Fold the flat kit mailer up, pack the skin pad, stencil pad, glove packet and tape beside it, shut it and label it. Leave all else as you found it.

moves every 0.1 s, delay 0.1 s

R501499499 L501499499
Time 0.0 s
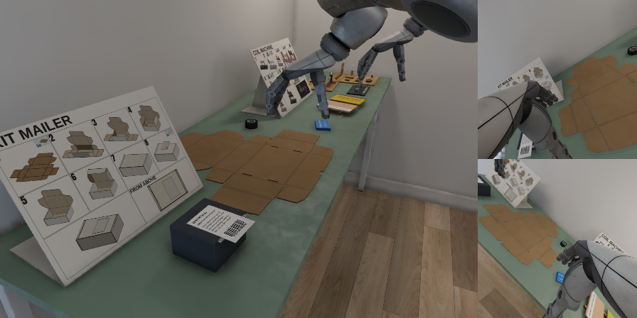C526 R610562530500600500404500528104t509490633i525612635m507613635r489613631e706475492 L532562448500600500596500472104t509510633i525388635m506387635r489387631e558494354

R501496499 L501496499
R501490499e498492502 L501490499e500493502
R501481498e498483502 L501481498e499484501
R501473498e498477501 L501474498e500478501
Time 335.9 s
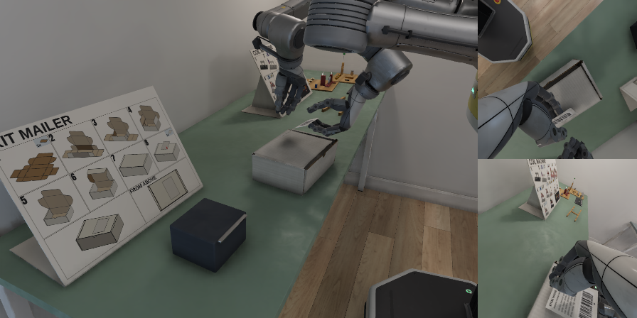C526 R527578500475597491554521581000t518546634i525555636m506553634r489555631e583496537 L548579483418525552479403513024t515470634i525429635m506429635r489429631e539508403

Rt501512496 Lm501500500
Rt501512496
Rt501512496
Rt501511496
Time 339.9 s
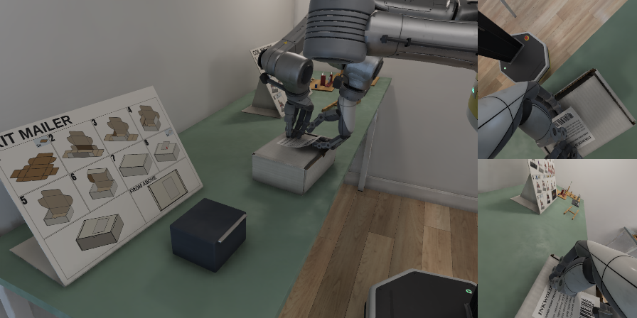C526 R536598501484599498555511583000t518545634i524553635m506552634r489555631e580507535 L551592483433558545452419533024t515470634i525429635m507429635r489429631e538512402

R501504500499500500500t501513495
R501498500496500502500t501513495
R500494495494500503500t501513495
R497495485495500503500t501513495
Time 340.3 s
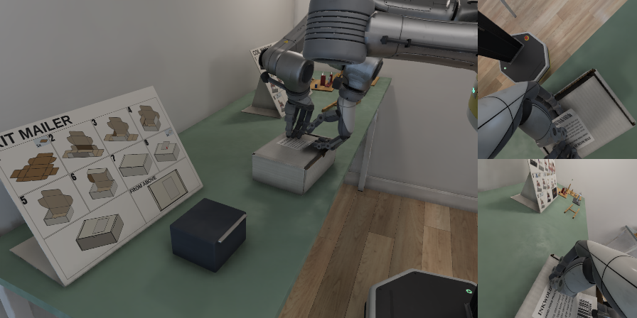C526 R536597501482598496555514582000t518546634i525555635m506552634r489555631e580507537 L550593482433558545451419533024t515470634i525429635m507429635r489429631e538512402

R496500480t501512496
R497508485t501512496
R499511494t501512496
R500509499500500500500t501512495
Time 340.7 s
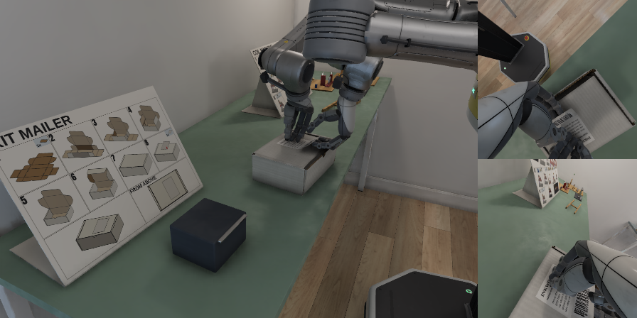C526 R534598495480598493555517582000t518546634i525555635m506553634r489555631e580508534 L550592482433558545452419533024t515470634i525429635m507429635r489429631e538512402

Rt501512495
R500509499t501512495
Rt501513495
Rt501513495
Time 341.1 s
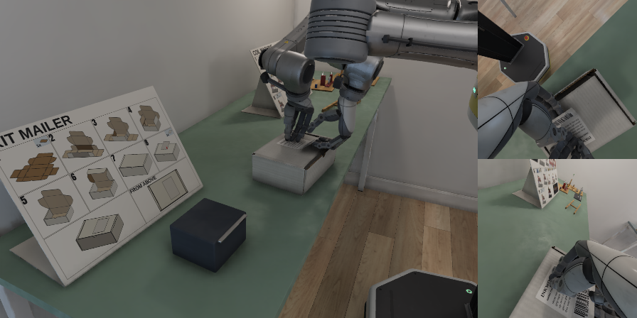C526 R534598495480598494555517582000t518545634i524554635m506552634r489554631e579508533 L550592482433558545452419533024t515470634i525429635m507429635r489429631e538512402

Rt501513495 L502500499500498500500
Rt501513495 L504500498500496500500
Rt501513495 L505499497500495500500
Rt501513495 L505499497500495500500
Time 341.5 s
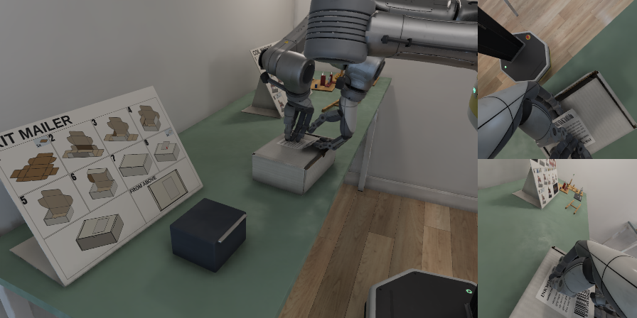C526 R534598495480598494555517582000t518545634i524554635m506552634r489554631e579508533 L551593482431558543450419531024t515470634i525429635m507429635r489429631e538512403

Rt501513495 L506499496499495499500
Rt501513495 L507499496499495499500
Rt501513495 L507498496499495499500
Rt501513495 L505499497500496499500
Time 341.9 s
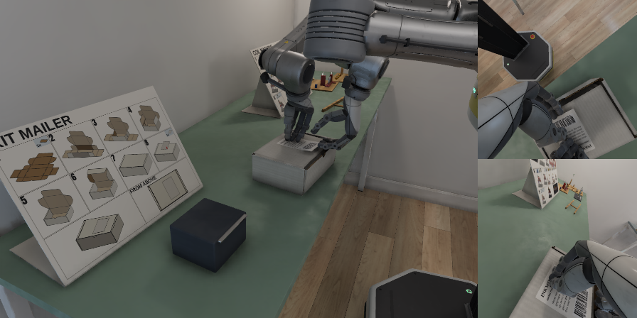C526 R534598495480598494555517582000t518545634i524554635m506552634r489554631e579508533 L554592480429559537448419528024t515470634i525429635m507429635r489429631e538513404

Rt501513495 L503499498
Rt501513495 L501500499
Rt501513495
Rt501513495
Rt501513495
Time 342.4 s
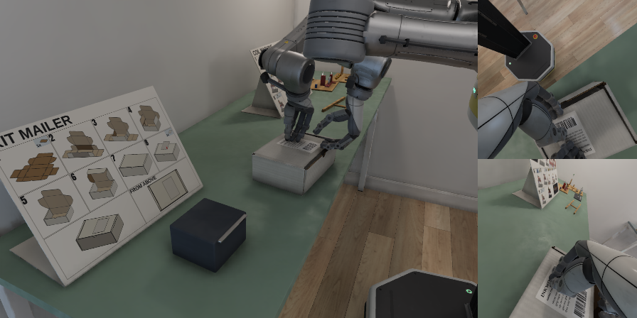C526 R534598495480598494555517582000t518545634i524554635m506552634r489554631e579508533 L555592479428560536446420526024t515470634i525429635m507429635r489429631e538513405

Rt501513495
Rt501513495 L499500500
Rt501513495
Rt501513495
Rt501513495
Rt501513495
Rt501513495 L500499499
Rt501513495 L501491493499500499500
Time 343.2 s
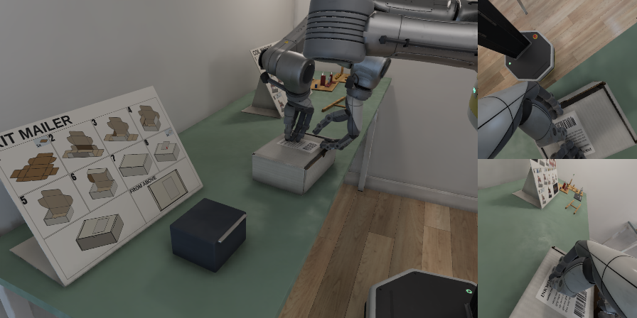C526 R534598495480598494555517582000t518545634i524554635m506552634r489554631e579508533 L555592479428560536446420526024t515470634i525429635m507429635r489429631e538513405

Rt501513495 L500480485499500498500
Rt501513495 L491473474499501497500e505479462
Rt501513495 L479472464498503497500e509478445
Rt501513495 L470475458498504496500e514483436
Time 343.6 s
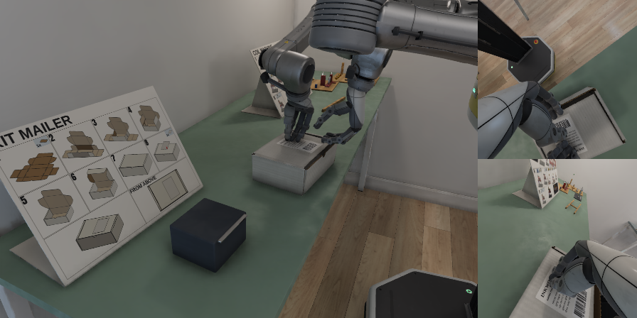C526 R534598495480598493555517582000t518545634i524554635m506552634r489554631e579508533 L553584472430562536444422528024t515470634i525429635m507429635r489429631e539508397

R500508498t501513495 L465477457498504496500t500501500i500499500m500499500r500498500
R502503497t501513495 L462480458497504496500t499505500i500495500m500495500r500495500
R505496496500500501500t501513495 L460482460497504496500t499508500i500492500m500492500r500492500
R514494490t501512495 L458484462497503496500t498510499i500490500m500490500r500490500
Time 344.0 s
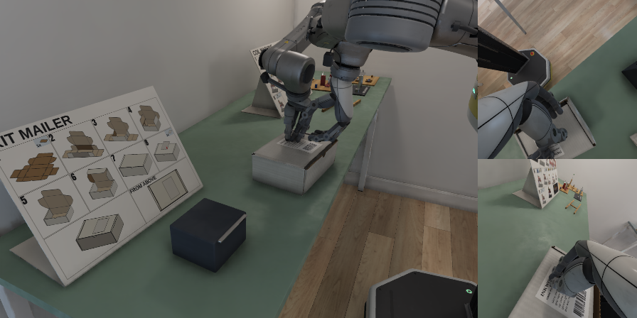C526 R535598495480598493555517582000t518546634i525554635m506552634r489555631e580508534 L538575454437568538442426534031t515473634i525426635m507426635r489425631e546502370

R524494484t501512496 L457485462497503497500t498510499i500490500m500490500r500490500
R527498483t501512496 L458485463497503497500t498510500i500489500m500489500r500490500
R524502486t501512496e499498493 L459487465497503497500t499508500i500491500m500492500r500492500e512498480
R516507491t501512496 L471492476498502498500t499505500i500495500r500495500
